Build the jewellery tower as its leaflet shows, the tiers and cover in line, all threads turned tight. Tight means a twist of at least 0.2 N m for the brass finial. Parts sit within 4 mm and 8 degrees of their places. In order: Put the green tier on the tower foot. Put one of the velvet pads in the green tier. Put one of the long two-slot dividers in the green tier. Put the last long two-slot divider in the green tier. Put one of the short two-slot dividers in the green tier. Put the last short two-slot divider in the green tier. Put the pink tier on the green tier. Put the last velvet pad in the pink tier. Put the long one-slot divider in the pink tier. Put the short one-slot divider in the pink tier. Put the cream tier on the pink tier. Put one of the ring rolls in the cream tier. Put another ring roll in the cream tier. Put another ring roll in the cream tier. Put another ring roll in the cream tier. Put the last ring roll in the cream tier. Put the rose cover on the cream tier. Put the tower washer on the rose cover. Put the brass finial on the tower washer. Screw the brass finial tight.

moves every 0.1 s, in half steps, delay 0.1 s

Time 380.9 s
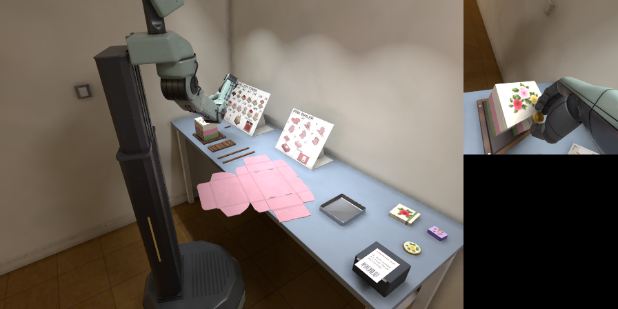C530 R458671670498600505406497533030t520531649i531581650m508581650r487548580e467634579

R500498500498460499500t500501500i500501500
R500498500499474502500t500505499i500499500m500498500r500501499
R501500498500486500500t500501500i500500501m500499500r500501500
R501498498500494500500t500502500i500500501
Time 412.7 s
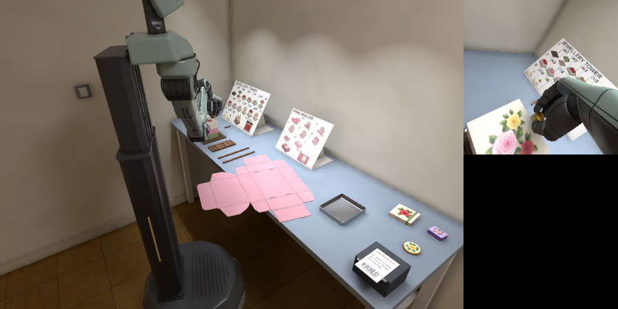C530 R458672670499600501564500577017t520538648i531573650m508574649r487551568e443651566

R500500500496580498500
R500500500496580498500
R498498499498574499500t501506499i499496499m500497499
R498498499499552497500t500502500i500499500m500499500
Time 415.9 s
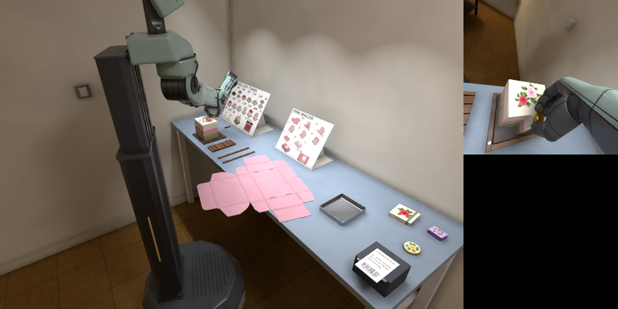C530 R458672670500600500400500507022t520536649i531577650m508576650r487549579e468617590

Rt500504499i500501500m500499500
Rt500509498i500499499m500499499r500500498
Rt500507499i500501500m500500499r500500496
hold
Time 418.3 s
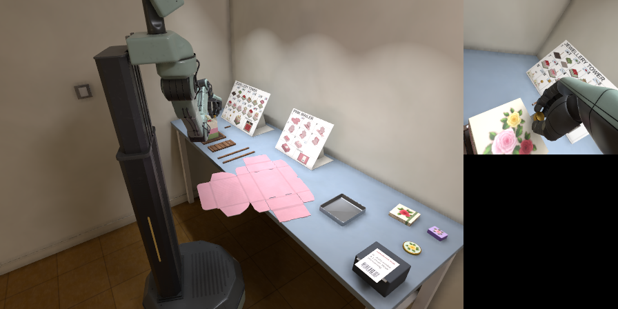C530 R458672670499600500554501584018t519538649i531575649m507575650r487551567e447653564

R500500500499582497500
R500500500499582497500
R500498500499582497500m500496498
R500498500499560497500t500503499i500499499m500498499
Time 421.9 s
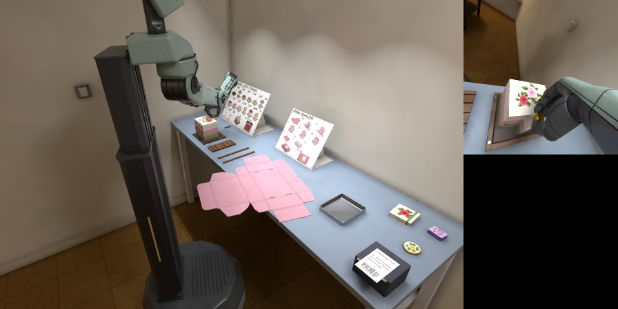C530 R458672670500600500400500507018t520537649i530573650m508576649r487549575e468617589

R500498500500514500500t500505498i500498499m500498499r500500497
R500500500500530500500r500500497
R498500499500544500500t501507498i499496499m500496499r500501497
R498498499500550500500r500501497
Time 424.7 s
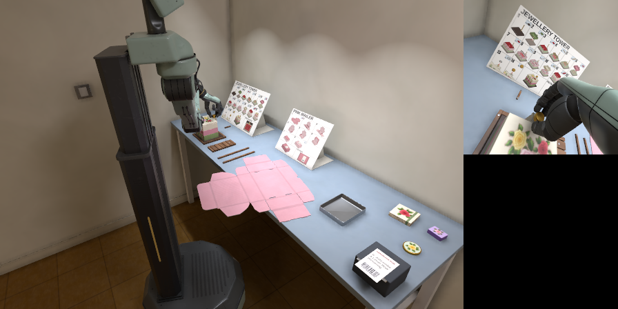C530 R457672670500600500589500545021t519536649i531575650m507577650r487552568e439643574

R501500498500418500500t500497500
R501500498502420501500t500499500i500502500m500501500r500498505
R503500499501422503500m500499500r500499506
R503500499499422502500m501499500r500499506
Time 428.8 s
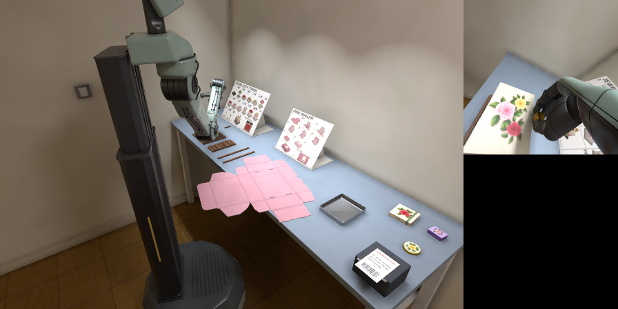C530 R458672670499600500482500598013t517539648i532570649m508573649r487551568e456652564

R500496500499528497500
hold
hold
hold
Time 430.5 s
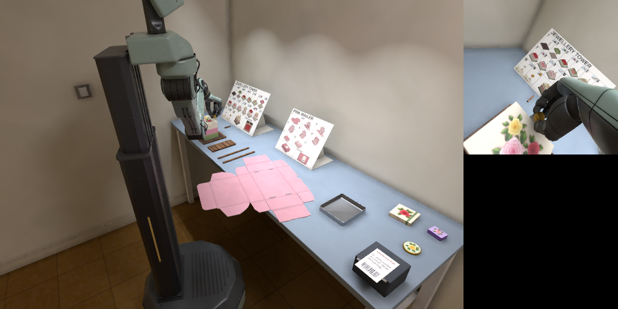C530 R457672670500600500570500572012t515540648i532569649m507573649r487551567e443650567

Rt514537484
R503496499
hold
hold
Rt508520494i498491497m501491496
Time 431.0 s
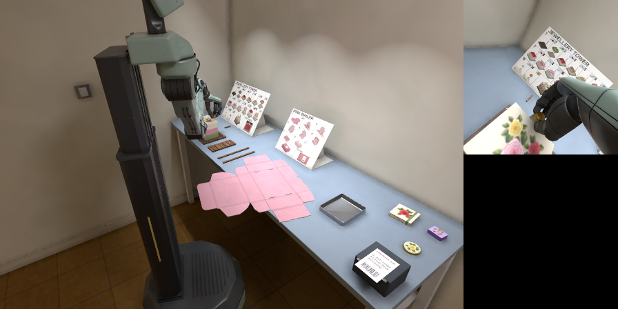C530 R457672670500600500571500571013t515539648i532570650m507574649r487551567e443650567

Rt499500500i500499500m500499500
Rt500499500i500501500m500501500
hold
Rt501500499i499501499m500501499
Ri499501500
Rt501497500i500505500m499505500r500500501
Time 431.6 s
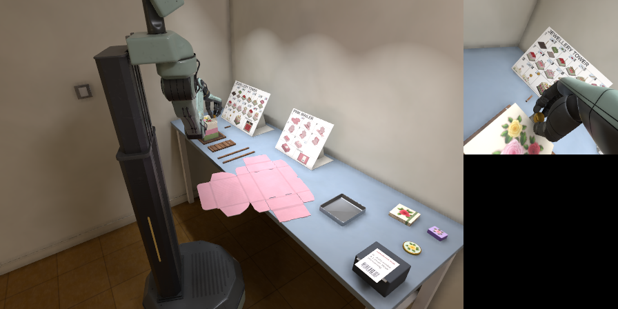C530 R458672670500600500571500570018t514536648i532572650m507575649r487551567e443650567

Rt503493500i500510500m500508500r500498506
Rt505492501i499511500m501507501
Rt503496500i499506500r500499506
Rt502500500i499501500m501500500r500499506
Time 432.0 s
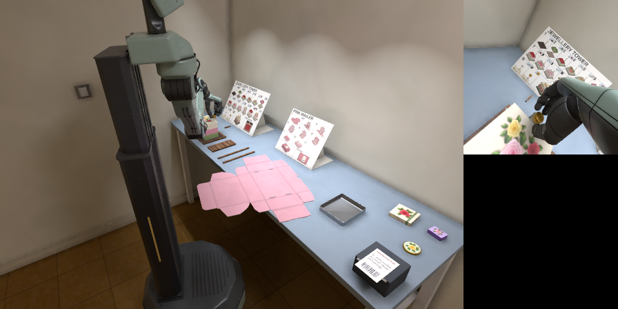C530 R458672670500600500571500570035t518529649i531583650m507583650r487550573e443650567

Ri500498500m501499500r500499506
hold
hold
R500484500t500495500i500505500m500504500
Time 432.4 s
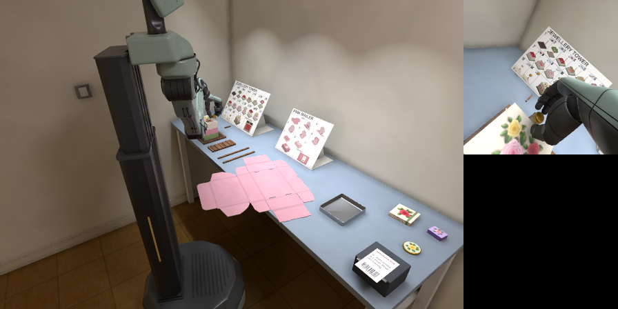C530 R458672670500600500571500570033t519530648i531582650m508582650r487549579e443650567

R503466495t500492500i500509500m500508500
R516456476t500489500i500511500m500511500
R529456452t500490500i500509500m500510500
R542464434m500506500
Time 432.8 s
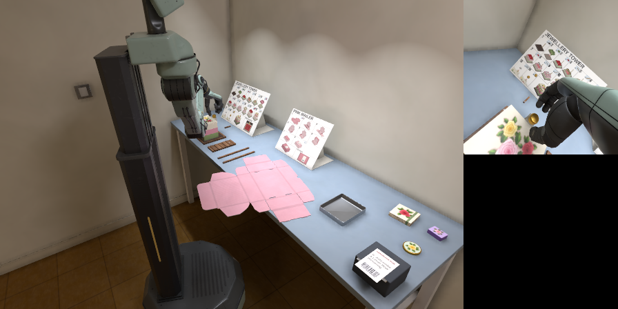C530 R459666668500600500571500570048t519523648i531590650m508590650r487549579e443650568

R549472424i500503500
R548478423
R541482433
R530486450
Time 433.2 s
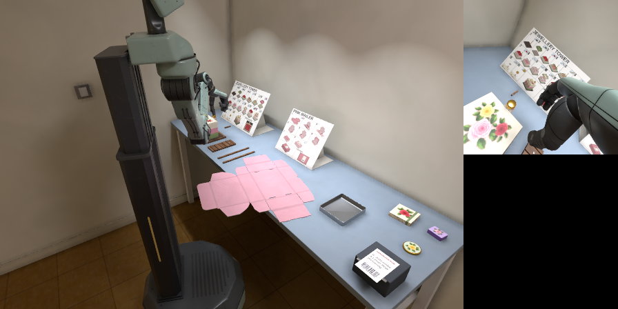C530 R470658651500600501571499570060t519516648i531596650m508596650r487549579e449657559

R522492468
R510498485
R503500495
hold
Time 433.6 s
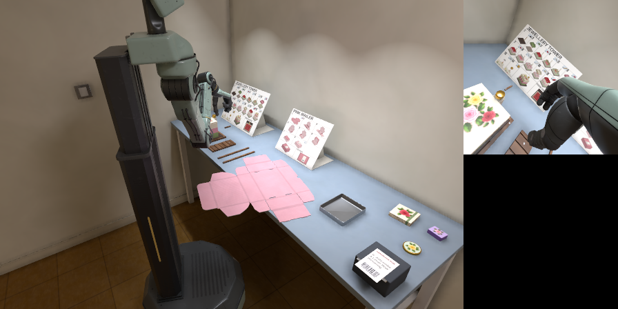C530 R474657645500600501571500571060t519516648i531596650m508596650r487549579e450658557

hold
hold
hold
hold
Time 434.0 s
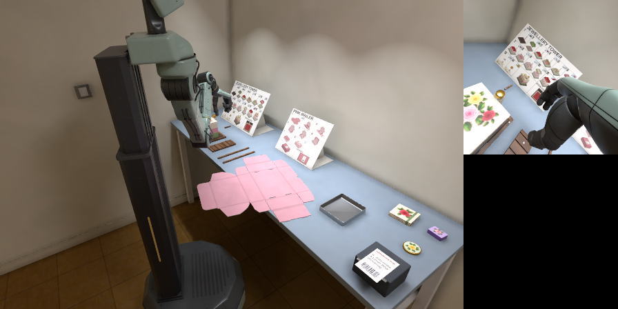C530 R474657644500600500571500570060t519516648i531596650m508596650r487549579e450658557

hold
hold
hold
hold
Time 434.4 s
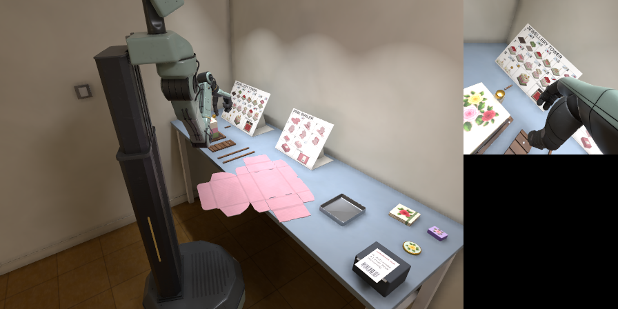C530 R474657645500600500571500570060t519516648i531596650m508596650r487549579e450658557

done
